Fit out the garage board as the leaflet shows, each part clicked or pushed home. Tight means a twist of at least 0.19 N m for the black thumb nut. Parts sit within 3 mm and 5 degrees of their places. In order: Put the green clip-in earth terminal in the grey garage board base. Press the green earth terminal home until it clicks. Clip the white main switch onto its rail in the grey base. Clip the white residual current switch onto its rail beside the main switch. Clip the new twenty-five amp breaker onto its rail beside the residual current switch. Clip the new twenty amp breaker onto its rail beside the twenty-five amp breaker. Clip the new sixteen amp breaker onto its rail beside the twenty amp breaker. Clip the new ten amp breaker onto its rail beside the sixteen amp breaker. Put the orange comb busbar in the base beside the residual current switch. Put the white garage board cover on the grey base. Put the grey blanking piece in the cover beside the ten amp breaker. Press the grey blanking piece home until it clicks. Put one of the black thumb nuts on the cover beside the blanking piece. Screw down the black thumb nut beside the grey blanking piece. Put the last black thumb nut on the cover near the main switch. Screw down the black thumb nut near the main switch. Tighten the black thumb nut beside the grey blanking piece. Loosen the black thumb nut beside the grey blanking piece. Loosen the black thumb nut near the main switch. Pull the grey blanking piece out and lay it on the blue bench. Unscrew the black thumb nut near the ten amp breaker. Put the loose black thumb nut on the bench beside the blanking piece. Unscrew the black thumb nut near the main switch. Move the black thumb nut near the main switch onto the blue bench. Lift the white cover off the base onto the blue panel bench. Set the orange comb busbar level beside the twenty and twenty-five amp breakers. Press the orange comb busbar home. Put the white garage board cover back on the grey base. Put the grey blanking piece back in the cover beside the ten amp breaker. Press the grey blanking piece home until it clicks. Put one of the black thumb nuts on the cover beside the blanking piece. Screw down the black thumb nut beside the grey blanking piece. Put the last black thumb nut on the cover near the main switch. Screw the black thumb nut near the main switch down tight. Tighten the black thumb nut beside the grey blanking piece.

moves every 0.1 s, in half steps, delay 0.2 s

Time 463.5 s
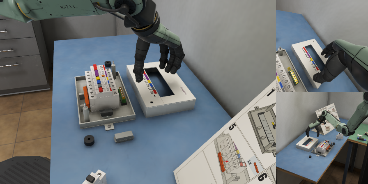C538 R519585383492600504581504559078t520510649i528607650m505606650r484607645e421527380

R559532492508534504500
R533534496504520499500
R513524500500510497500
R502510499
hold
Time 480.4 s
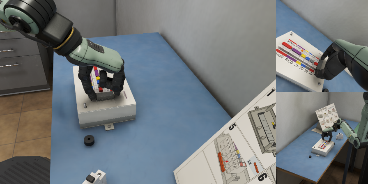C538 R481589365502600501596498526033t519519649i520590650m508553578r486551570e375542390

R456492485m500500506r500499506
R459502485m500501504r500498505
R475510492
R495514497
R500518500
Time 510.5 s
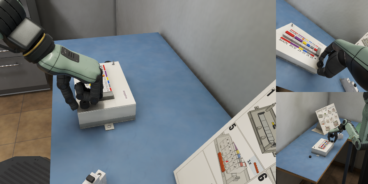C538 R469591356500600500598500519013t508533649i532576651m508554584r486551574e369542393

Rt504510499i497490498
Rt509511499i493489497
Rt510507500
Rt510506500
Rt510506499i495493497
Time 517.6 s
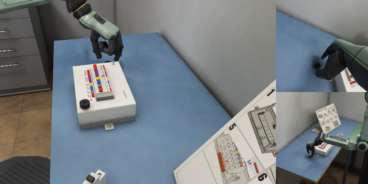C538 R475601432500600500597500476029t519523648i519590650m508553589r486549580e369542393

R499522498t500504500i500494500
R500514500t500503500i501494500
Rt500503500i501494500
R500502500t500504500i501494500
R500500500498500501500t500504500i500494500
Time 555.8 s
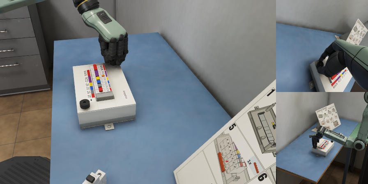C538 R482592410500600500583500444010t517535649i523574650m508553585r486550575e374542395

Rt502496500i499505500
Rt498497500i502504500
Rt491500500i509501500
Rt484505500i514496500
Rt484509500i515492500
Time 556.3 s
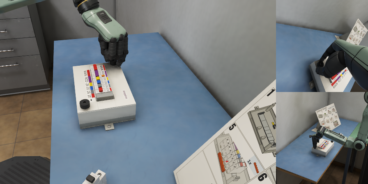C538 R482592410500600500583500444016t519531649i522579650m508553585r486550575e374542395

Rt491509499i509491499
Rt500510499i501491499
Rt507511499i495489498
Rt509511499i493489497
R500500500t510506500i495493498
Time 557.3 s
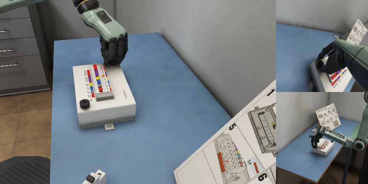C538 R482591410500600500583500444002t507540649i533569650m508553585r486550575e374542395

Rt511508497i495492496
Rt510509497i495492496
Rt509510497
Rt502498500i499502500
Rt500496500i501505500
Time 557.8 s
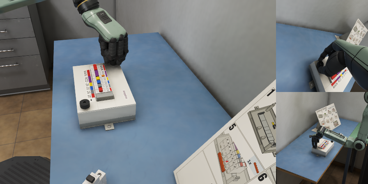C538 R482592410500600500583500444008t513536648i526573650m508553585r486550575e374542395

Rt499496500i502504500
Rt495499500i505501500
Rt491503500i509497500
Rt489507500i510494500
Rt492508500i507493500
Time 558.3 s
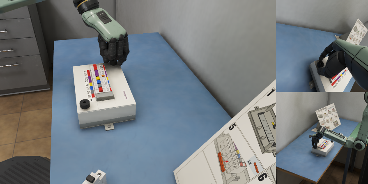C538 R482592410500600500583500443014t511532648i530577650m508553585r486550575e374542395

Rt499508500i502492500
Rt506510499i496490498
Rt509511499i493489497
Rt510507500
Ri495493498
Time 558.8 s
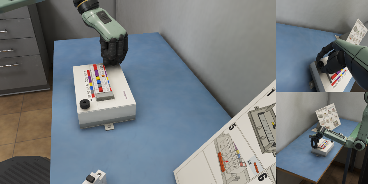C538 R482592410500600500582500443000t504542648i537567650m508553585r486550575e374542395

hold
Rt509507499
Rt509507499i497493497
Ri496493497
Rt509507499
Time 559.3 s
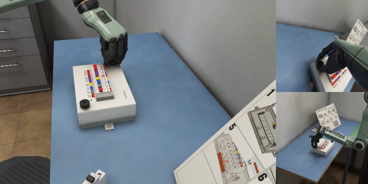C538 R482591410500600500583500444000t506541649i534568650m508553585r486550575e374542395

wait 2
Rt506510498i497491496
Rt503505499i500496498
Rt498499500i503502500
Rt497497500i503504500
Rt501495500i499505500
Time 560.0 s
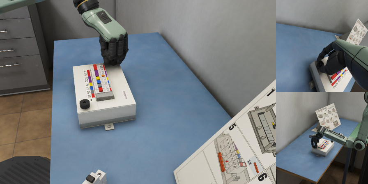C538 R482592410500600500583500444002t506540648i534569650m508553585r486550575e374542395

Rt507493500i493507500
Rt513493500i489506500
Rt513495500i489504500
Rt499501500i501500500m500500501
Rt502500500i496502500m500499504r500499503
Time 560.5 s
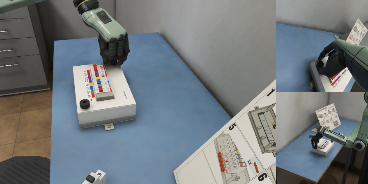C538 R482592410500600500582500443014t514532649i527578650m508553585r486550575e374542395

Rt503500500r500499504
Rt505503500i494501500r500499504
Rt502506500i498497500
hold
Rt500499500i500495500
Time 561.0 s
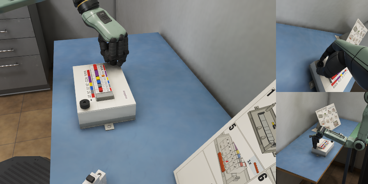C538 R482592410500600500582500443013t519533649i521580650m508552589r486548580e374542395

Rt500499500i500495500
hold
Rt501505499r500500499
Rt501510498i501495498m500500498r500501497
Rt501513497i501491497m500500496r500500496
Rr500500496
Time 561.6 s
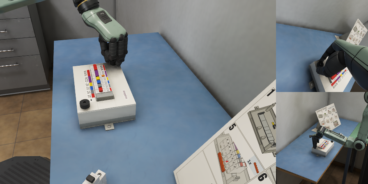C538 R482591410500600500582500443011t519534649i521575650m508552589r486548579e374542395

Rm500500496r500500497
Rm500500496r500500497
Rm500500496r500501497
hold
Rm500500496r500501497
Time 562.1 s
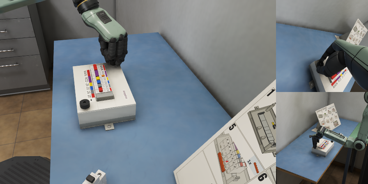C538 R482592410500600500582500443009t519536649i521575650m509552582r486549574e374542395

hold
Rm500500497r500501497
Rm500501498r500501497
hold
hold
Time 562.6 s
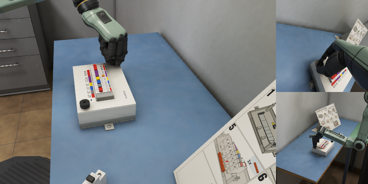C538 R482592410500600500582500443009t519536649i521575650m509553578r486550569e374542395

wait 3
Rt501506498i501494498m500500501r500500501
Rt500496500i500504500m500500503r500499502
Rt498495500i501505500r500499503
Rt493498500i507503500m500500503r500499503
Rt487503500i513498500m500500503r500500503
Rt485508500i515493500
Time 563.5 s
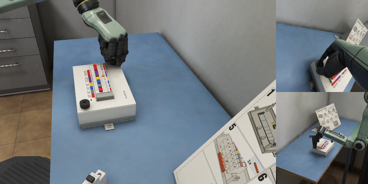C538 R482592410500600500582500443015t517532649i523579650m509553580r486550571e374542395

Rt489509500i510491500m500500502r500500502
Rt497509500i502491499m500500502
Rt506510499i496490498
Rt509511499i493489497r500500501
Rt510506500i495493498m500500501
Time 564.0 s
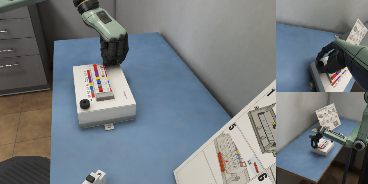C538 R482592410500600500582500443000t503543649i536567649m509553583r486550573e374542395

Rt510505500i495493498
Rt511506499i495494497
Rt511506499i494493497
Rt512507498i494493497r500500501
Rt513507498i494493497
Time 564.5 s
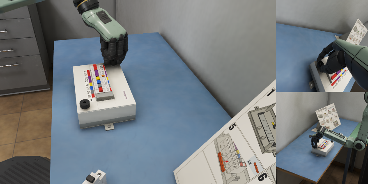C538 R482592410500600500583500444002t507540649i532570650m509553584r486550574e374542395

Rt513508497i494492496
Rt513510497i494491496m500500501
Rt512511497i496491497
Rt508510498
Rt507503499i499498499
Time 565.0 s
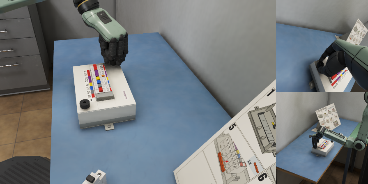C538 R482592410500600500583500444008t512536648i522574650m509553585r486550575e374542395

Rt506496500i499504500
Rt506495500i500505500
hold
hold
hold
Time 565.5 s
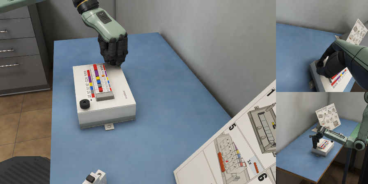C538 R482592410500600500583500444015t519531648i521578650m509553585r486550575e374542395

hold
Rm500500501
Rt501501500i499502500m499500503r500499504
Rr500499505
Rt500501500
R500494500i499501500m500499502
R500488500
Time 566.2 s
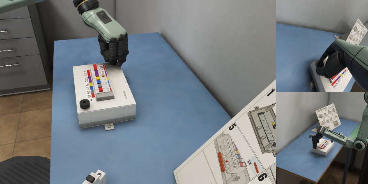C538 R482592410500600500582500443016t520532648i521580650m508553588r486549580e374542395

R500476500
R500470500
R500474500
R500484500
R500492500
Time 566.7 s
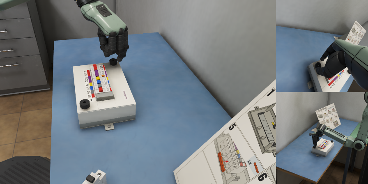C538 R482586410500600500582500443016t519532648i520581650m508552590r486549580e374542395

hold
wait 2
Rt500498501i500502501m500500501
Rt500489502i500513503m499500512
Rt500477503i502525503m498517541
Rt500464499i506531500m498543554
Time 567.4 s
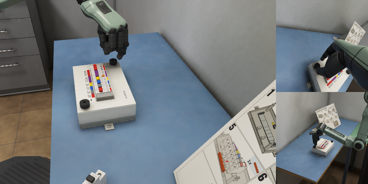C538 R482585410500600500582500443021t519528649i520586651m508552593r486549580e375542395

Rt501470498i506522498m499567543
Ri507518496m502557518
Rt500490497i506511497
Rt500495499i504506499
Ri502503499
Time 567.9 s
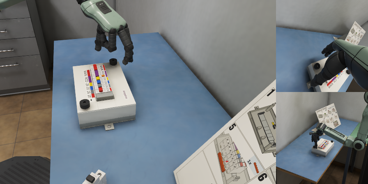C538 R482585410500600500582500443114t520490648i529623650m507623650r486549580e375542395

Ri500501500
hold
hold
R500496500500486500500t500506501i500496501m500499500
R500494500500472500500t500509501i500492501m500496500
R500498500500458500500t499511501i500490501m500492500
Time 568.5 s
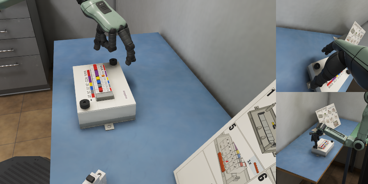C538 R482585410500600500583500445115t520487648i531625649m508625650r486549580e374542395

R500500500500448500500t499511500i500490500m500490500
R499500498500444500500t500511500i500491500m500489500
R500498500502444499500t500511500i500490500m500490500
R500502500502448499500t500511500i500490500m500490500
R499508498500454500500t500511500i500490500m500490500
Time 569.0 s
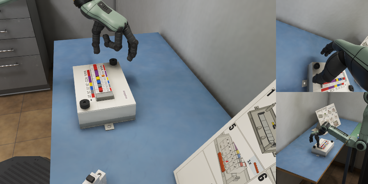C538 R482584410500600500599500487087t520505649i531609650m508612650r486549580e369542393

R499508498500470500500t500511500i500490500m500489500
R500504500t500510500i500490500m500489500
Rt500508500i500489500m500489500
Rt500508500i500489500m500489500
Rt500507500i500494500m500489500
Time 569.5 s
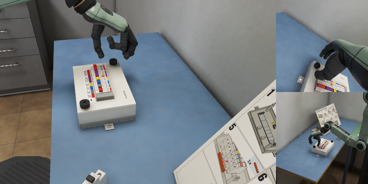C538 R482585410500600500599500515053t519522649i531593650m508595650r486549580e369542393

Rt500502500i500495500m500495500
R500502500t500503500m500496500
Rt500502499i500496499m500498499r500500499
Rt500500499i500499500m500499500r500499500
Rt500501500
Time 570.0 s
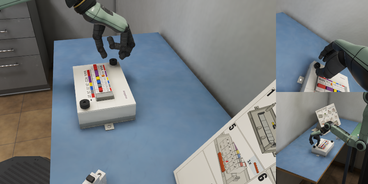C538 R482586410500600500599500515035t519529649i531582650m508583650r486549580e368542393

Ri500501500
hold
Rr500501500
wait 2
R500502500
R500512500
R500522500
R500524500
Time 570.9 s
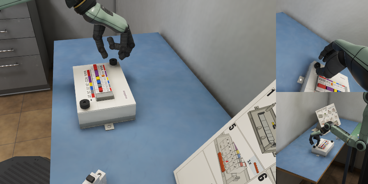C538 R482586410500600500599500515033t520530649i531582650m508583650r486549580e368542393

R499522498
R500516500
R498508501
R500502500
hold
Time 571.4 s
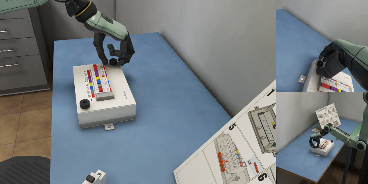C538 R482592410500600500599500515033t520530649i531582650m508583650r486549580e368542393

hold
Ri500499500m500499500
Rt500504500i500496500m500495500
Ri500495500
Rt500505500i500495500m500500499
Rt500504500i500495500
Rt500499500i500495500
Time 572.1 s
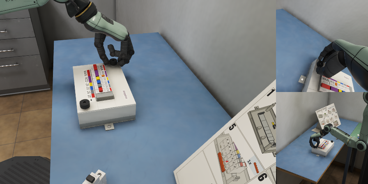C538 R482592410500600500599500515026t520534649i531577650m508581651r486549580e368542393

Ri500498500
Rt501511497i499495498m500495499r500500499
Rt502526492i498488496m500488496r500500496
Rt504537485i497482493m499483493
Ri497482493r500500496
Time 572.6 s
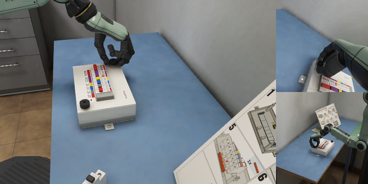C538 R482592410500600500599500515019t519537648i531574650m508577648r486549578e368542393

Rt505535485i497479492m500490496r500500497
Rt505534486m500491497r500500497
Rr500501497
Rr500501497
R503500500500512500500
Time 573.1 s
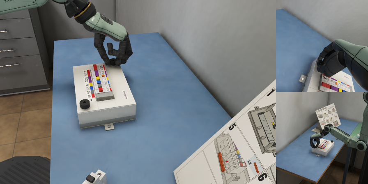C538 R482592410500600500599500515015t519539648i531574650m507572647r486549573e367542393

R503500500500530500500r500501497
R503500500500540500500
R504500499500540500500
R504500499500540500500t510534486m500490496r500501498
R504500499500542500500
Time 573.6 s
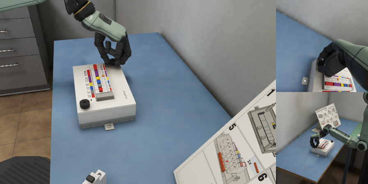C538 R482592410500600501599500489014t514540647i532573650m507573647r486551569e367542392

R503500497497542500500
R503500497497542500500t514534485
R504500499500542500500
R504498499500540500500t516535485
R503498497500528500500
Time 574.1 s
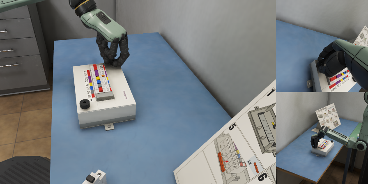C538 R482592410500600500588500453013t512540647i532572649m508573647r486552567e371542394

hold
R503498497498504501500t517534485m500489495
hold
Rt518535485i495481492
hold
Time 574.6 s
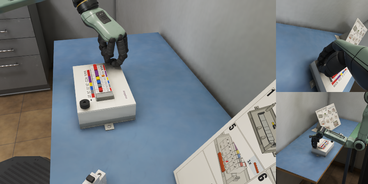C538 R481592410500600500582500443013t513540647i532572649m508573647r486552567e374542395

R503498497500504500500
R503500497500518500500t518535485m499489495
R504500499500536500500
R504500499500544500500
R503500497500546500500
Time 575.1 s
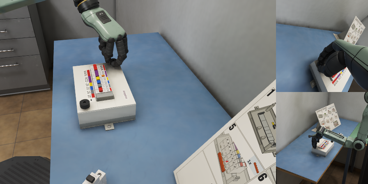C538 R482592410500600500574500433014t517539648i531573649m507572647r486552567e377542396

R503498497500532500500
R503498497498514501500
hold
Rt516536484
hold
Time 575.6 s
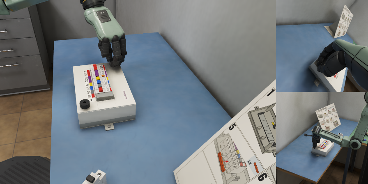C538 R482592410500600500558500418014t518539648i530573649m507572647r486552567e382541399

hold
Rt510523492i498487496m500494497
Rt501504499i500498499m500499499
Rt498500500i500501500m500501500
R503498497t499500500m500501500
Rt500500499i499501500m500501500
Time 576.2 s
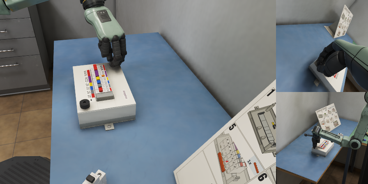C538 R482592410500600500558500418017t518537648i531573650m507573647r486552567e382541399

Ri500501500m500501500
R502496499t501498499i500504500m500504500
R500490500t502494500i500507500m500508501r500498505
R500478500t502494500m501507502r500497508
R499468496t501496501r500498509
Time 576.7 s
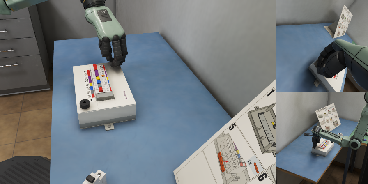C538 R482591410500600500557500418027t518532648i531578650m507578648r486551568e382541399

R494472474500488500500t501500500r500499507
R487484451500474500500t500501500
R479490429500464500500t500501500r500500502
R478492414500458500500r500500501
R478494414502458499500
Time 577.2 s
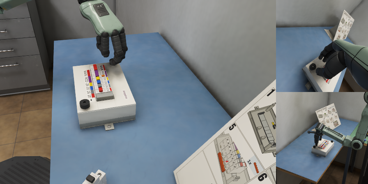C538 R480585400499600500570500429033t519529648i530582650m508582649r486548579e374542394

R480498423499460498500
R482500429499462498500
R483500430499464498500
R482500432499466498500
R482498432499466498500
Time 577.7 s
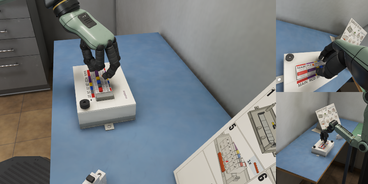C538 R474584379500600501592501460033t519530648i530582650m508582649r486548579e361542394

R482498429497464500500
R483504430498464501500
R483510430498466501500
R487516443498472501500
R492524472500484500500
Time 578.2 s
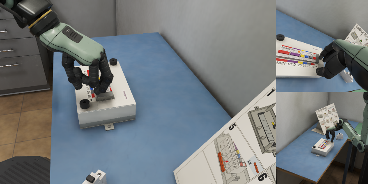C538 R470584360500600500600500493033t519530648i530582650m508582649r486548579e364542396

R498528494
R498526501
R500518503
R500512500
hold
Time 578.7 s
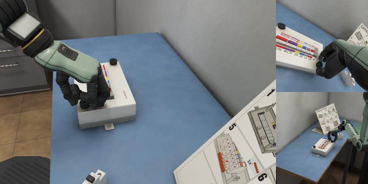C538 R469591356500600501600500500033t519530648i530582650m508582649r486548579e365542395

hold
hold
R500500503
hold
R500500500t500502500i500498500m500498500
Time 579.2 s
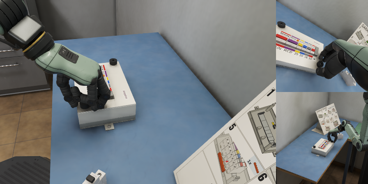C538 R469592356500600500600500500033t519530648i530582650m508582649r486548579e365542395

Rt500504500i500496500m500496500
hold
Rt500504500i500496500m500496500
Rt500503500i500496500m500496500
Rt500500501i500496500m500496500
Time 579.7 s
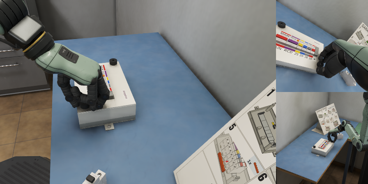C538 R469592356500600500600500500025t519533648i530577650m508578649r486548579e365542395

Rt500498500i500496500m500496500
Ri500496500m500496500
Ri500498500m500496500
Ri500501500m500496500
Rt501507499i500497499m500499499
Rt502521495i499490497m500493496r500500498
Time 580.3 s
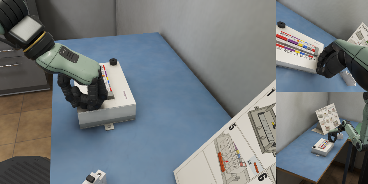C538 R469591356500600500600500500021t519532648i531573650m508571650r486548579e365542395

Rt503528491i498486495m499489494r500500496
Rm499488495
Ri497486496m499487495r500500497
Rm500488495r500500497
Ri497486495r500500497
Rr500501497
